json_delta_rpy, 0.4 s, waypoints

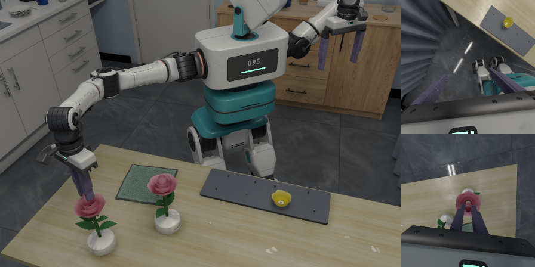R 413 -663 241, 0 0 -100, -85 -53 0, 21. L 270 272 398, 0 0 -100, 0 -100 0, 128. Base. Camera 1239 -588 994, -76 26 -59, 35 94 -4

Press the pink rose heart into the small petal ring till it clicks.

{"right": {"position": {"x": 0.4, "y": 0.2, "z": -10.4}, "rotation": {"roll": 0.0, "pitch": -0.1, "yaw": 0.0}, "grip": 0.09}, "left": {"position": {"x": 0.0, "y": 0.1, "z": 0.0}}, "base": {"forward": -0.1, "left": 0.1, "turn_left": 0.0}}
